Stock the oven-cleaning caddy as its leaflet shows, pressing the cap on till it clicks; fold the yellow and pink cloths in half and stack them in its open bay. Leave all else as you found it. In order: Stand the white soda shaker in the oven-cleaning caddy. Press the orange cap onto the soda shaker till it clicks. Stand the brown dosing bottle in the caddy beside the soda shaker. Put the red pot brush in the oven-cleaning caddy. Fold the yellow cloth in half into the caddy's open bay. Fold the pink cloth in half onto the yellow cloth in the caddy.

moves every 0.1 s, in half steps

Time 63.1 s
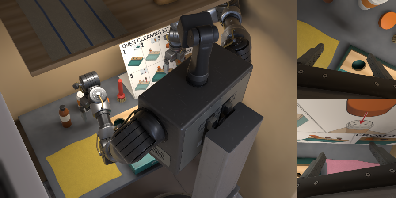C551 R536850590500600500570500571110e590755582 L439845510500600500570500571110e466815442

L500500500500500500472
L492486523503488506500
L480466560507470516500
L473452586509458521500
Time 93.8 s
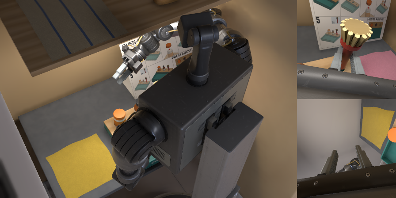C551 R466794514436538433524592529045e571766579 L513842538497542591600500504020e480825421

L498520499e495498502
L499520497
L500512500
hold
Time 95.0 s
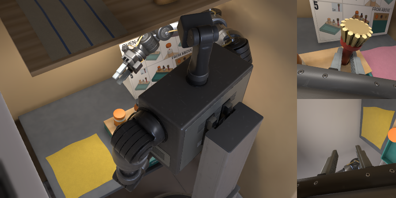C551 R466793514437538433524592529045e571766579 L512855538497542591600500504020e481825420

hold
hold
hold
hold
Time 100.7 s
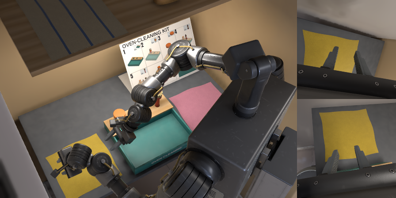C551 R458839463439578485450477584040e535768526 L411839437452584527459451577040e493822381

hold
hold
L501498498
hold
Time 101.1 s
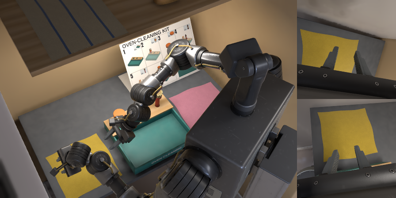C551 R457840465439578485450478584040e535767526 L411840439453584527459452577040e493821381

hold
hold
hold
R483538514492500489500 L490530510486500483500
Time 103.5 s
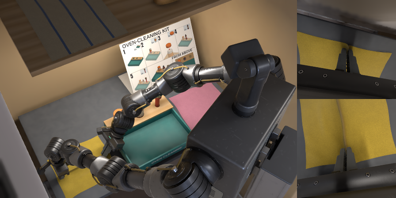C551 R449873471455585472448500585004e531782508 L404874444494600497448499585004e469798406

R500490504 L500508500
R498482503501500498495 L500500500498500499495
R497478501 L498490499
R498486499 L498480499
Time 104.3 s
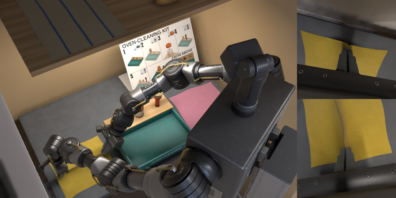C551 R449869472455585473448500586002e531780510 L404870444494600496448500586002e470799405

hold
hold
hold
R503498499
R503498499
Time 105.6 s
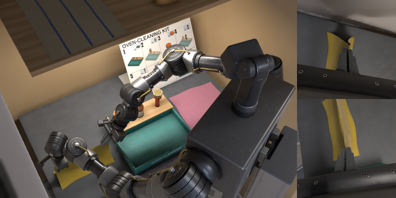C551 R451847471449585488449481584002e530767520 L405848444483598513449480584002e477809397

R544430529519502503500e506446535 L545428530517500507500
R558436535518502501500 L559434537514500508500
R568446538518502501500 L569444541512500507500
R571452542518504501500 L574452544513502505500e532520495
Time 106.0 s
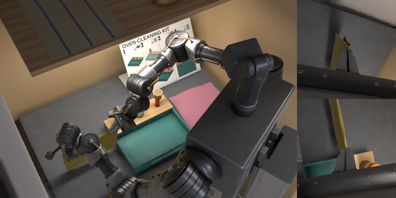C551 R462833479446584500451468581002e533756529 L417834452478595524451468581002e482813394

R574466544514504496500 L575464546511502501500
R577480547508504493500e526468535 L578476548
R580490549505504491500 L582488550
R585498549505504491500 L585496552
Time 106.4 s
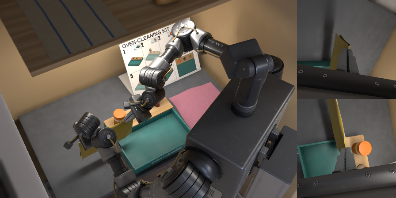C551 R479827488449586508452464580002e539750537 L434829462477593528452464580002e486815394

R586502550505504491500 L587498553501502498500
R588502551505504491500 L589498554504502497500
R586502550504504493500 L589500554
R585502552503504495500e564488542 L589500554
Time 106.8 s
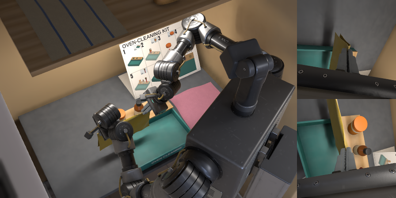C551 R498827499453588512452464580002e551748546 L453828473478593529452463580002e489816396

R584502551503502495500 L587500553501502498500
R586500550503502495500 L587500553
R586500550 L587500553
R579500546 L579498546
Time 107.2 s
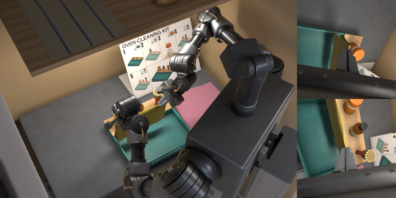C551 R516827510456589514452464580002e569747555 L471829484479593530453464580002e491814402

R551500528 L551498531
R517500510 L517500510
hold
R493500496
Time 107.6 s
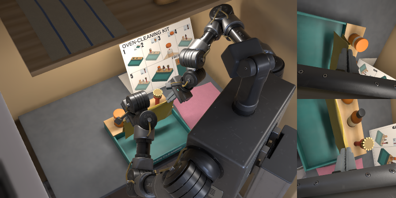C551 R523827514456589514452464580002e579748558 L478828488479593530453464580002e493813404

L498500499
hold
L505498503
R501500503 L503498502
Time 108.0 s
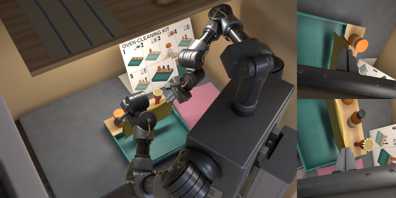C551 R523828514456589514452464580002e578748558 L478828488479593530453464580002e493813404

hold
hold
L500500500
hold
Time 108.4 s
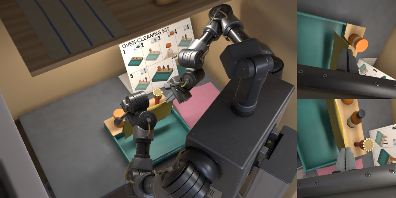C551 R522828514457589514452464580002e579748558 L478828488479593530453464580002e493813405

R502504501 L502502501
R502526501 L500526500
R501552498 L501552498
R502566497e523552492 L502566497
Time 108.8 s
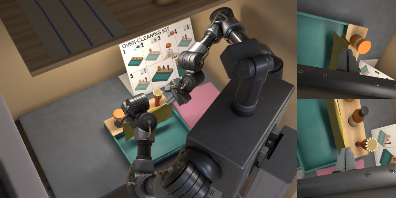C551 R523834514457589514452464580002e581753558 L478834488479593530453464580002e495815403

R505562496e525548491 L503564495
R509556489e525550489 L507558488
R512550479e523550488 L511548481
R517542470 L517542470
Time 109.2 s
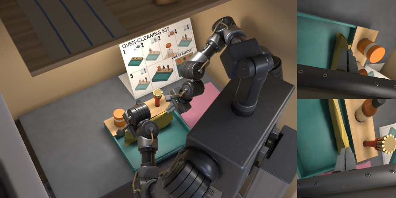C551 R524846512457589514452464580002e585764556 L480847486479593530453464580002e500819398

R519536465500500500500 L519536465
R523532463 L521534462
R524532461 L522532460
R524532461 L522532460
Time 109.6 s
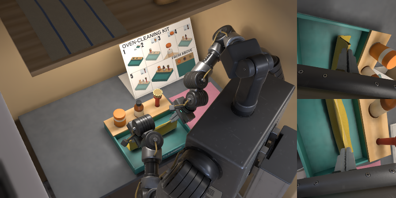C551 R529854504457589514452464580002e587772553 L484854478479593530453464580002e502822388

R521532462 L522530464
R519532465495500497500 L521534466493500496500
R517532469488500493500 L517534469488500493500
R517534470484500491500 L518536471485500490500
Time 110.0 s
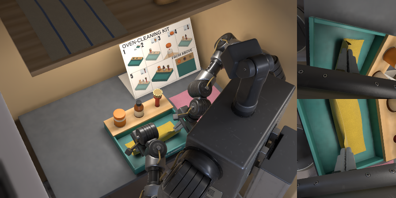C551 R533861497459591511452469582002e589780549 L489861470481595526452468582002e505824382

R517536473483500490500 L515536474483500490500
R516536475483500490500e503508495 L515538474483500490500
R515534476483500490522e500506496 L514536476484500491522
R509520484490500494500 L511520483490500494500
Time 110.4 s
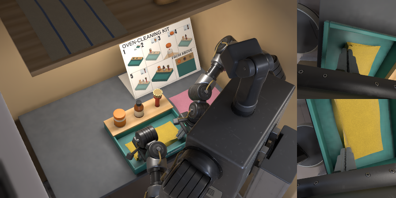C551 R537869491466594499450483585002e590782548 L492869465488598514450482585002e509825383

R503504495 L504504493
hold
hold
hold
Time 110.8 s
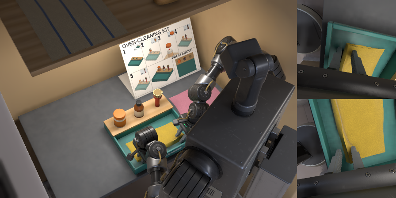C551 R537869490467594498450484585024e590782548 L492870464489599512450484585024e509825383

hold
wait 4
R498500499 L497500498
hold
L497500496
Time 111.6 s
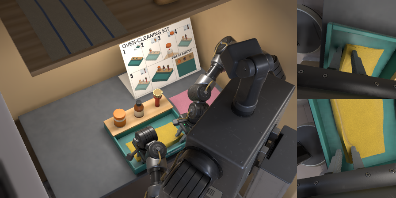C551 R537869490467594498450484585024e590782548 L492870464489599512450484585024e509825383

hold
L500500500
R501498498
R504468500 L501470498
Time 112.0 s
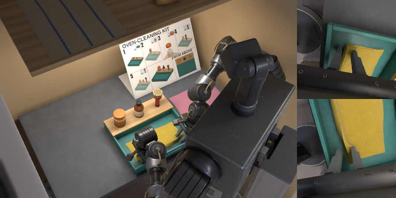C551 R537868490467594498450484585024e590782548 L492869464489599512450484585024e509825383

R506426501500500500516 L502430497500500500516
R491406509506500510500 L496420500498512503500
R463408516519500524500e456458512 L488436505493526508500
R439416523527500533500e447474505 L482456513490538515500
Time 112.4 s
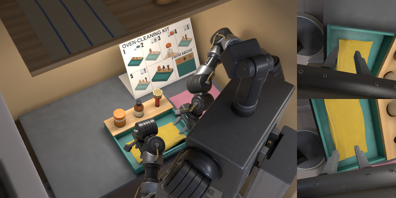C551 R532849493456589506452471583040e584774552 L491854464486598511462484591040e501823385

R421418527530500542500e486504492 L476468519490546517500
R440442522524500531500e521526491 L470474520489550519500
R480476512e522520494 L472476521491548520500
Re509508496 L475476520491548520500
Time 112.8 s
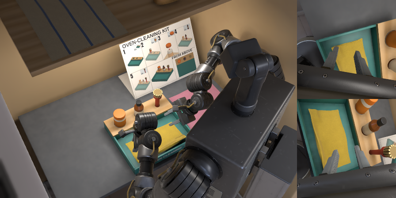C551 R523839497441579516459453578040e584775551 L485849469475596511499489599040e494820389

L473476519489548519500
L470476522489550519500
L471476523490550517500
L474476522490548517500
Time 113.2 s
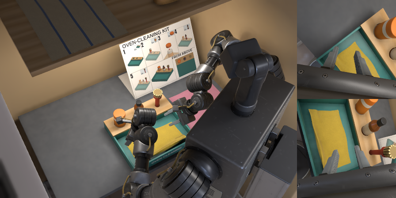C551 R523840496441579516459453578040e585776550 L478844474467593514537499593040e490817392

L474476522491548520500
L471478523491550520500
L470480522489548519500
R498500499 L470484522489548519500
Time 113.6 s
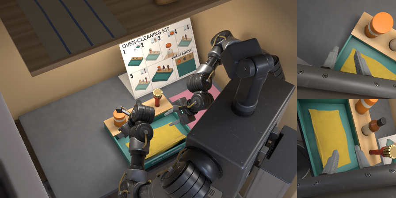C551 R523839496441579516459453578040e585776550 L472839479459589521567514573040e486815394

L470484522491550520500
L470486522492550518500
L470488522492548518500
L470490522491548520500
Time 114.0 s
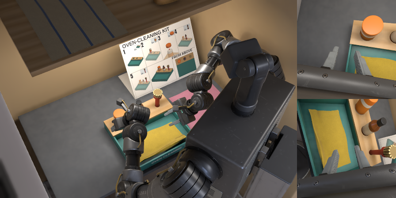C551 R523839496441579516459453578040e585776550 L466836483456585531586529542040e484814393

L467490523491550520500
L467492523489550519500
L469496524489548519500
L469494524491548520500
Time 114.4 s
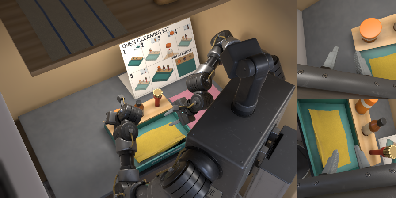C551 R523839496441579516459453578040e585776550 L458835489457581540589544506040e483813393

L468494521492548518500
L468496521492550518500
L470496522490548517500
L478496515492534514500
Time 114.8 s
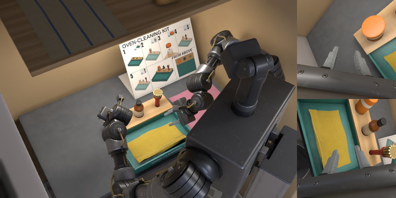C551 R523839496441579516459453578040e585776550 L452834493463579549578555472040e481812394

hold
hold
hold
hold
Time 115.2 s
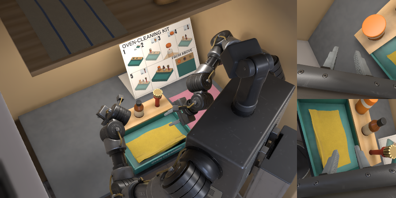C551 R523839496441579516459453578040e585776550 L451834494463578550577556469040e480812394

L500500500
hold
R490496501500504504500
R470490501498508508500
R444482501495514513500
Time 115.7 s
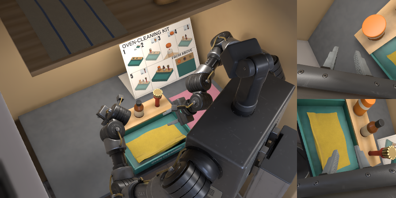C551 R520839497439577518463452580040e584777550 L451834494463578550577556469040e480812394

R420472504491522520500
R398460507487530527500e470520479
R385448514483538531500e469530474
R374434521478546536500e465534464
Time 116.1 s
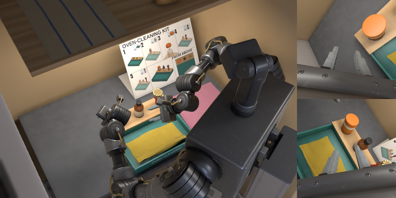C551 R499831499431567525490456589040e577782546 L451834494463578550577556469040e481812394

R375424531473552536500e460536462
R377418544468558537500e455536454
R387418559461564538500
R406428574456568535500
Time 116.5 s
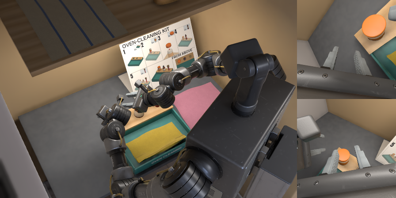C551 R473815508429557541538482591040e569792535 L451834494463578550577556469040e480812394

R430444585450572532500
R453466593448576528500
R477492590447576521500
R498518586443574516500
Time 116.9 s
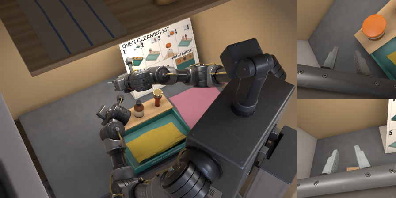C551 R462808527445564554580523556040e561799522 L451834494463578550577556469040e480812394

R515544572443570512500
R528562557444564506500
R537572541447560500500
R539576524454552497500
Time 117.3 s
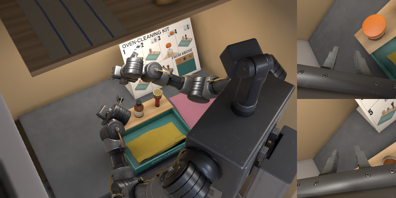C551 R466820540466583544592539499040e556806509 L451834494463578550577556469040e480812394

R537572511459544496500
R532562500465536497500
R525546496476526498500
R518530496486516497500
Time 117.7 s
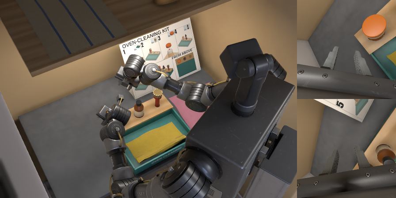C551 R473834541478593529588532465040e555809502 L451834494463578550577556469040e480812394

R508514498
R503504499498502499500
hold
hold
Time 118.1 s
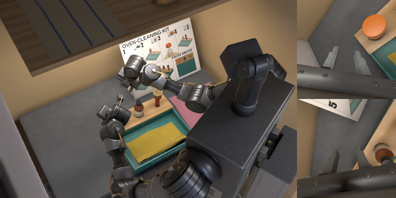C551 R474835541480594526587530461040e555809501 L451834494463578550577556469040e480812394

B500500499
B498500493
B495500481
B492500468
